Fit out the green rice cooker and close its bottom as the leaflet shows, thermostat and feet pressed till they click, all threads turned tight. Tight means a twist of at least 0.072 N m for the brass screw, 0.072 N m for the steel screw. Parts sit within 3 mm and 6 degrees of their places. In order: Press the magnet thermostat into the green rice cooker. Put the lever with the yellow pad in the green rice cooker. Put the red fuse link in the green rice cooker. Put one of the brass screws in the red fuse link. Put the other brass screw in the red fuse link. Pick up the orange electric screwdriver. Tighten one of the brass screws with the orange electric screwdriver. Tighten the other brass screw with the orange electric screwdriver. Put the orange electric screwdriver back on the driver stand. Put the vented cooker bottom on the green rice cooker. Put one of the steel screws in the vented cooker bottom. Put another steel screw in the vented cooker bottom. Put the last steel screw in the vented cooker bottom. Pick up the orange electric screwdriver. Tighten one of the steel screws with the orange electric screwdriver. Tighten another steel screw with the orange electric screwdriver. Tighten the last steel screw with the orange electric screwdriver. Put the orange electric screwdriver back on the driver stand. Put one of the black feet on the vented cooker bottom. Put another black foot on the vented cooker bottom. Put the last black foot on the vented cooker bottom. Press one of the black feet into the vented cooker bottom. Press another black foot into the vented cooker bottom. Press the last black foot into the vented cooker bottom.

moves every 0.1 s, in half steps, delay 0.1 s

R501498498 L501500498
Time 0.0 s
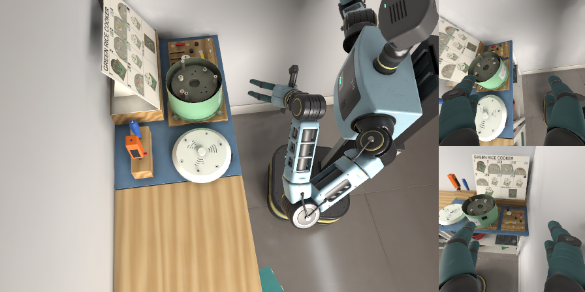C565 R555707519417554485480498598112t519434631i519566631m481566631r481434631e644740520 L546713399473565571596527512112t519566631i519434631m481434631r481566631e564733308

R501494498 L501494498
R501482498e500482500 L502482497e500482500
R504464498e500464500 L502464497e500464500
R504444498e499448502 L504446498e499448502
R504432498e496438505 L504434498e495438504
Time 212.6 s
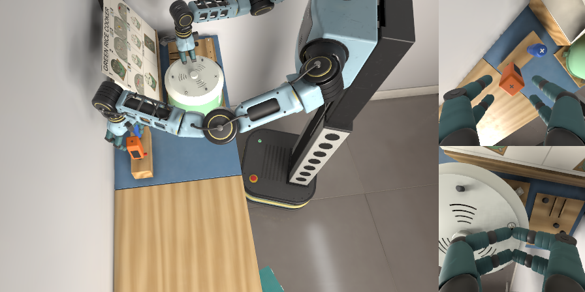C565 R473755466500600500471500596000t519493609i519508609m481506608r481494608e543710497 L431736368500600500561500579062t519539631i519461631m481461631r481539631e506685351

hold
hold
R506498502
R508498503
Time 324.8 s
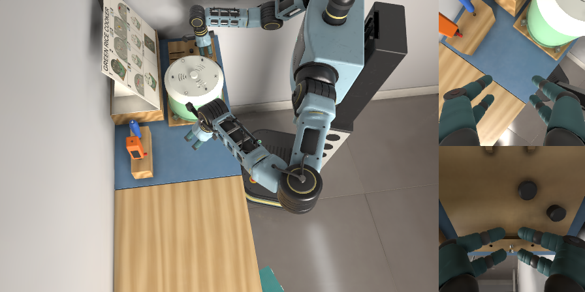C565 R492797511517599502487500599016t519484609i519516610m481516609r481484609e560740509 L490743372482597519572500569062t519539631i519461631m481461631r481539631e550676305

hold
hold
hold
hold
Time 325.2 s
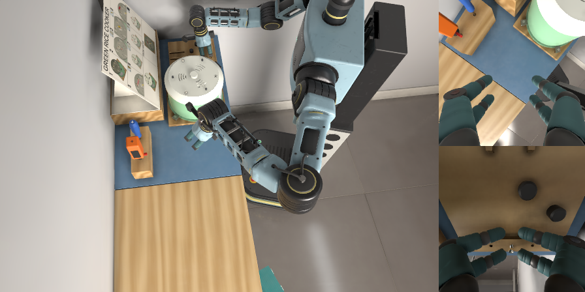C565 R492797511517599502487500599016t519484609i519516610m481516609r481484609e560740509 L490743372482597519572500569062t519539631i519461631m481461631r481539631e550676305

hold
R503498500
R503486500
R506472502500500503500
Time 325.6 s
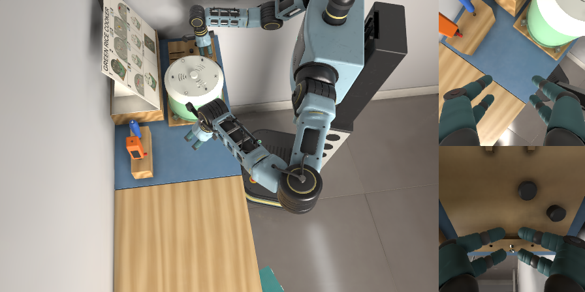C565 R492797511517599502487500599016t519484609i519516610m481516609r481484609e560740509 L490743372482597519572500569062t519539631i519461631m481461631r481539631e550676305

R519460504500500510500
R535458506497500518500
R550476506497500525500
R554500507496500526500
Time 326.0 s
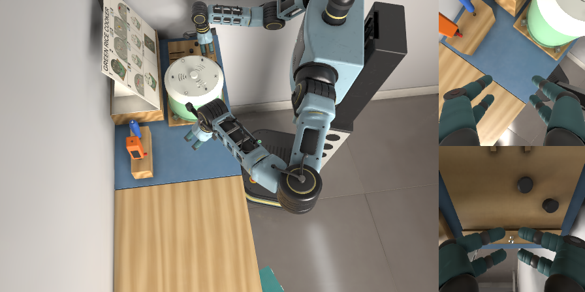C565 R494792511513599502487500599016t519484609i519516610m481516609r481484609e564741511 L490743372482597519572500569062t519539631i519461631m481461631r481539631e550676305

R543524506498500520500
R525534503
R512528501
R504518501
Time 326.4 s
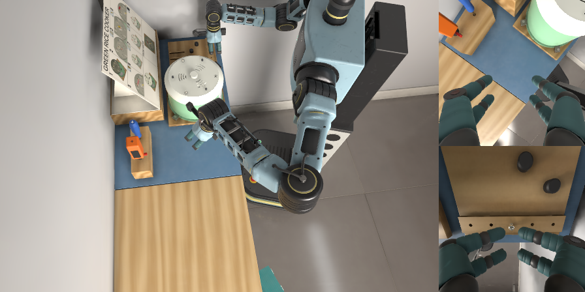C565 R501793512501600500487500599016t519484609i519516610m481516609r481484609e576745513 L491742372482597519572500569062t519539631i519461631m481461631r481539631e550677305

hold
hold
hold
hold
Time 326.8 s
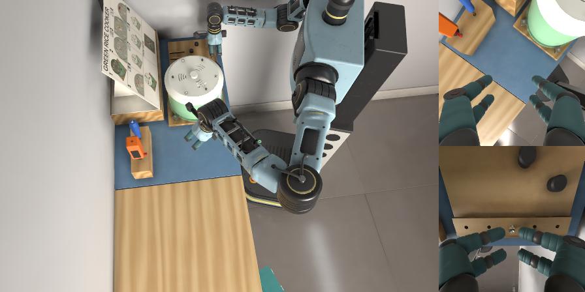C565 R501796512500600500487500599016t519484609i519516610m481516609r481484609e577746513 L490743372482597519572500569062t519539631i519461631m481461631r481539631e550677305

hold
hold
hold
hold
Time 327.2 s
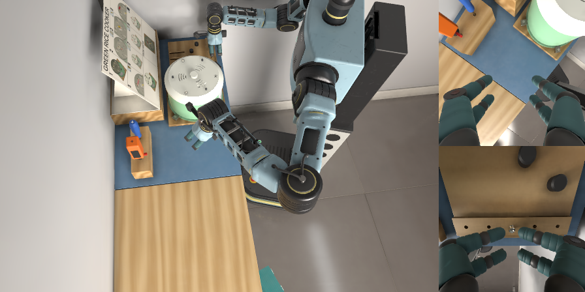C565 R501796512500600500487500599016t519484609i519516610m481516609r481484609e577746513 L490743372482597519572500569062t519539631i519461631m481461631r481539631e550677305

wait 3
Rt500505500i500495500m500495500r500505500
hold
Rt500505500i500495500m500495500r500505500
Rt500505500i500495500m500495500r500505500
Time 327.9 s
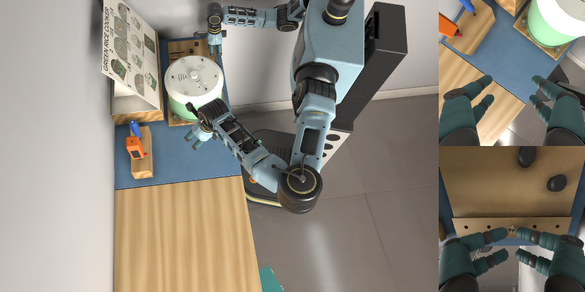C565 R501796512500600500487500599008t519488609i519512610m481512609r481488609e577746513 L490743372482597519572500569062t519539631i519461631m481461631r481539631e550677305

Rt500505500i500495500m500495500r500505500
Rt500505500i500495500m500495500r500505500
Rt500503500i500495500m500495500r500505500
Rt500501499i500498498m500499499r500501499
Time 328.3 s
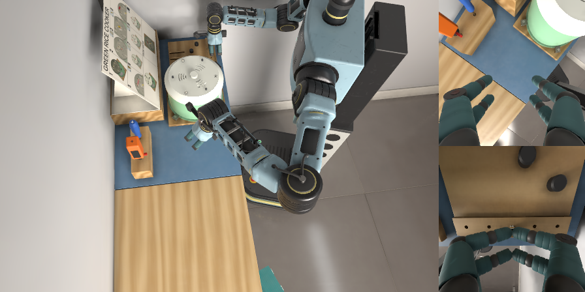C565 R501796512500600500487500599000t519493610i519508610m481507609r481493609e577746513 L491743372482597519572500569062t519539631i519461631m481461631r481539631e550677305

Rt500502497i500496496m500498497r500502497
hold
Rt500504497i500495496m500496497r500504497
Rt500504498i500495497
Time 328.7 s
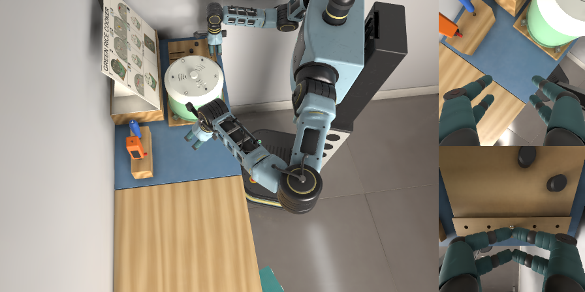C565 R501796512500600500487500599000t519492609i519508609m481506608r481494608e577746513 L490743372482597519572500569062t519539631i519461631m481461631r481539631e550677305

hold
hold
R502496501
R502494501
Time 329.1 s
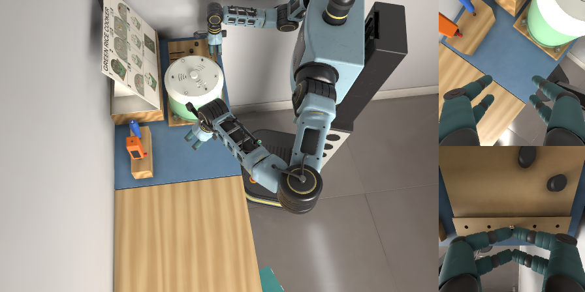C565 R501796512500600500487500599000t519493609i519508609m481506608r481494608e577746513 L491743372482597519572500569062t519539631i519461631m481461631r481539631e550677305

R502488501
R502484501
R502480501
R502480501
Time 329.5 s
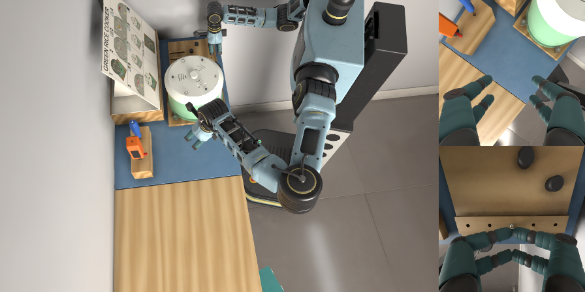C565 R501794512500600500487500599000t519493609i519508610m481506608r481494608e577745513 L490743372482597519572500569062t519539631i519461631m481461631r481539631e550677305

R503484500
hold
hold
hold
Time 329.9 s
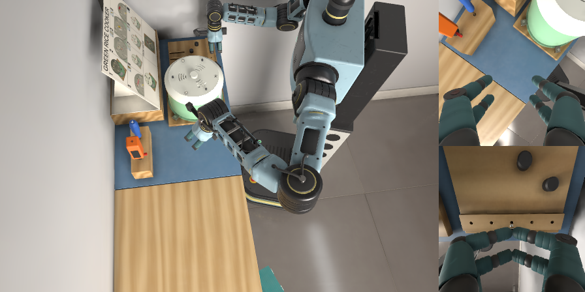C565 R501792512500600500487500599000t519493609i519508610m481506608r481494608e577745513 L490743372482597519572500569062t519539631i519461631m481461631r481539631e550677305

hold
R502494501e498492506 L503494500
R502482501e498480506 L503482500e500486500
R502464501e498464506 L503464500e500470500
R502446501e498452503 L504446501e500454500
R502432501e498444503 L504432501e500444500
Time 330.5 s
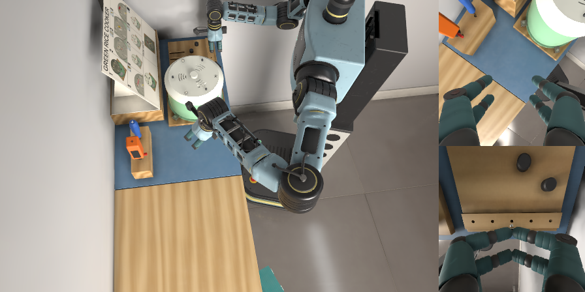C565 R501790512500600500487500599000t519493609i519508610m481506608r481494608e577743514 L490740372482597519572500569062t519539631i519461631m481461631r481539631e550674305

R502432501e497442500 L504432501e500442500
R502438501e497442500 L502438501e500444500
R502444501e498444499 L502444501e497448500
R502448501e500444500 L502448501e497450500
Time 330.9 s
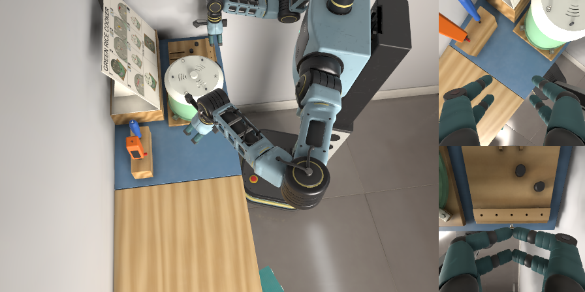C565 R501779512500600500487500599000t519493609i519508610m481506608r481494608e577734514 L491730372482597519572500569062t519539631i519461631m481461631r481539631e550665305

R502456501e501444498 L503456500e497454500
Re501460498
R503486500
L503494500
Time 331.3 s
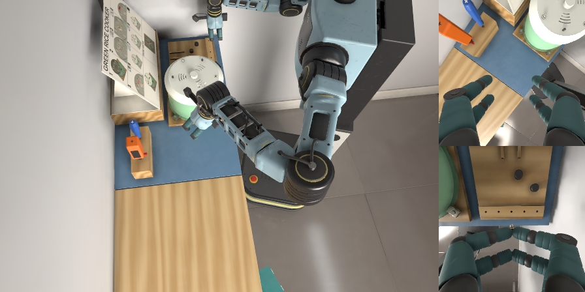C565 R501772512500600500487500599000t519493609i519508610m481506608r481494608e577726514 L490723372482597519572500569062t519539631i519461631m481461631r481539631e550657305

hold
hold
hold
hold
R503492490500494500500 L487502501498500499500
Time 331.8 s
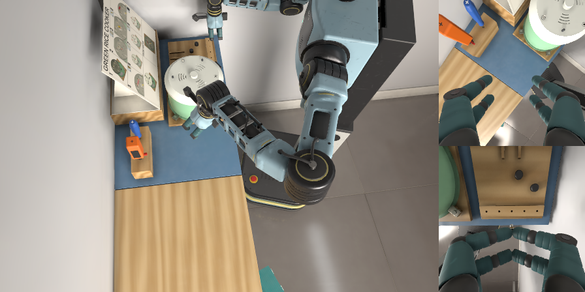C565 R501772512500600500487500599000t519493609i519508610m481506608r481494608e577725514 L490723372482597519572500569062t519539631i519461631m481461631r481539631e550657305

R504484478500486500500 L467506498497498498500
R503472458500474500500 L435514495495494494500
R503462441500464500500 L410522491493492493500
R506454427500458500500 L389526493490490490500
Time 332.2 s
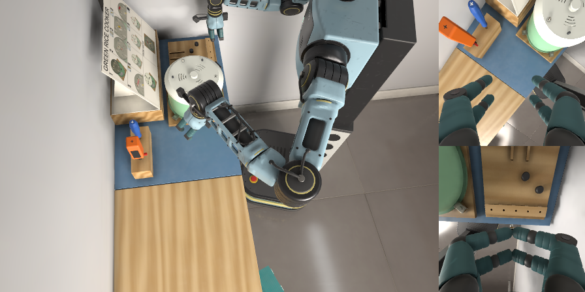C565 R501769508500600500479500598000t519493609i519508610m481506608r481494608e577725514 L484724371484597517571500570062t519539631i519461631m481461631r481539631e547671306

R508450421500452500500 L377528500488492489500
R509448420497450500500 L373528502487492488500
R507448419497450500500 L370528502487492488500
R508450417498450499500 L368528498485492489500
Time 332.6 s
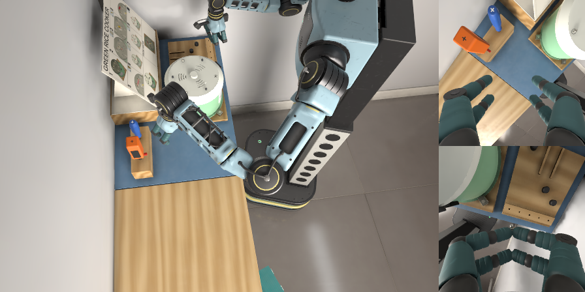C565 R502761495500600501455499589000t519493609i519508610m481506608r481494608e575725513 L465729370490599512567498574062t519539631i519461631m481461631r481539631e533692319

R508454417498448499500t500503498i500494495e462488497 L366528497485490489500
R505460417498448499500e456478513 L370528495485490489500
R504466419498448499500e449470522 L379526496486492492500
R505474422498450499500e445466525 L401520497487494493500
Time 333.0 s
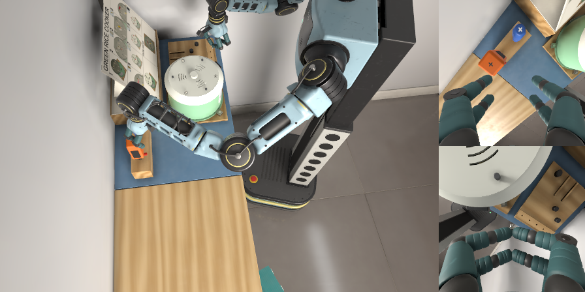C565 R502754482499600500432499573000t519493609i519508610m481506608r481494608e570724512 L444734369498600505563497577062t519539631i519461631m481461631r481539631e517693336

R505482422498450499500e445462522 L425512498490496497500
R505486422498450499500e441460517 L455506497493496500500
R505488422498448499500e440458511
R505488422498448499500e438456504
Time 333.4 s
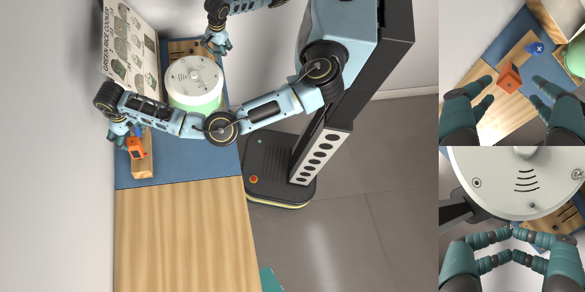C565 R503751470500600501415499552000t519493609i519508610m481506608r481494608e562718515 L432736369501600501562499579062t519539631i519461631m481461631r481539631e507687351

R503490421497448500500e437454499
R504492424497450500500e440458491
R503500431497454500500e450470481
R503516448498466499500e470486480
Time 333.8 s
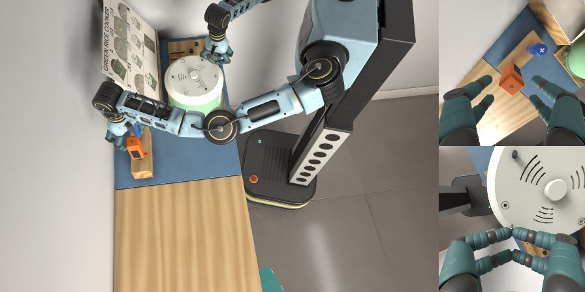C565 R503750457500600500403499526000t519493609i519508610m481506608r481494608e552712515 L431736368500600500561500579062t519539631i519461631m481461631r481539631e506686352

R503530468498478499500
R502530484
hold
hold
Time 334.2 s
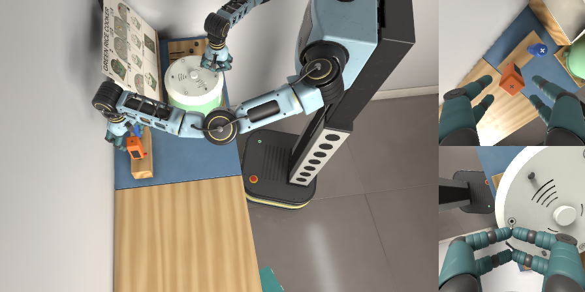C565 R503754452500600500401500514000t519493609i519508610m481506608r481494608e548710513 L431736368500600500561500579062t519539631i519461631m481461631r481539631e506686352

hold
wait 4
L506496502
hold
hold
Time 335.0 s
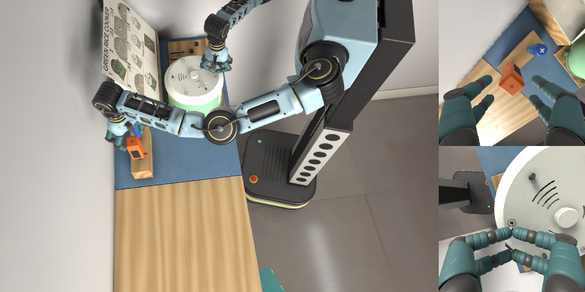C565 R503755451500600500401500514000t519493609i519508610m481506608r481494608e549710512 L431736368500600500561500579062t519539631i519461631m481461631r481539631e506686352

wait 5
R503500500
R503502500
R503504500
hold
R502502501
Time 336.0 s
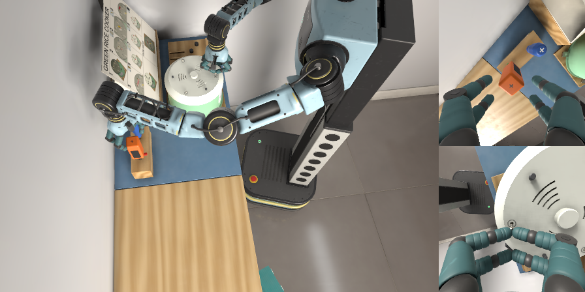C565 R503755451500600500401500514000t519493609i519508610m481506608r481494608e549710512 L432736368500600500561500579062t519539631i519461631m481461631r481539631e507686351

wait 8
R502500501
R502502501
R503504500
R503504500
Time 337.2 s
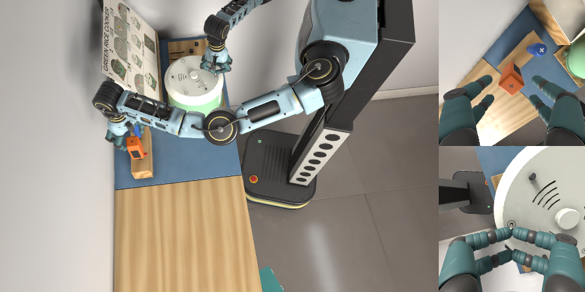C565 R503755451500600500401500514000t519493609i519508610m481506608r481494608e549711512 L432736368500600500561500579062t519539631i519461631m481461631r481539631e507686351

R503504500
hold
R502502501
R502502501
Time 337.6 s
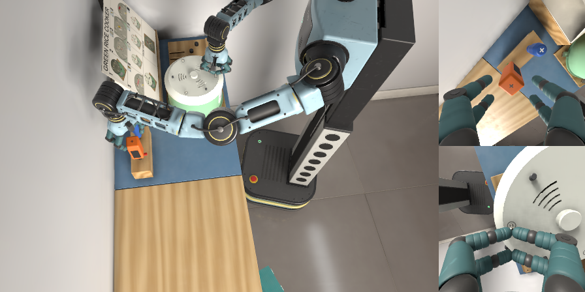C565 R503756451500600500401500514000t519493609i519508610m481506608r481494608e549711512 L432736368500600500561500579062t519539631i519461631m481461631r481539631e507686351

R503504502
R503504502
R503504502
R502504501
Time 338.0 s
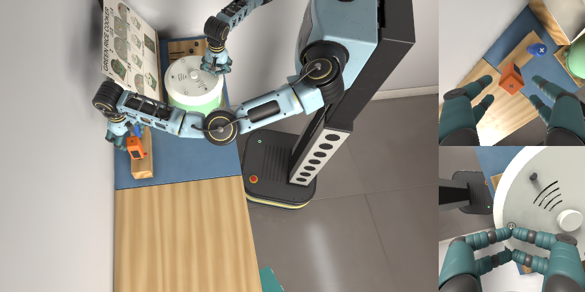C565 R503757451500600500401500514000t519493609i519508609m481506608r481494608e549711512 L432736368500600500561500579062t519539631i519461631m481461631r481539631e507686351

R502500501
hold
hold
hold
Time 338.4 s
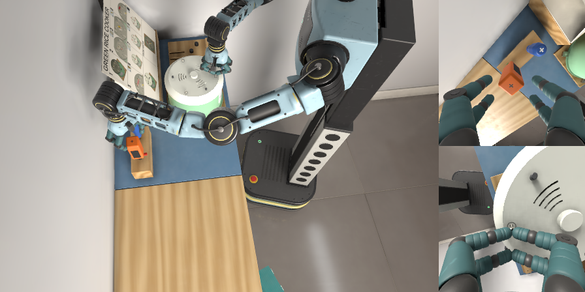C565 R503757451500600499401500514000t519493609i519508609m481506608r481494608e549711512 L432736368500600500561500579062t519539631i519461631m481461631r481539631e507686351

hold
hold
hold
R502498501
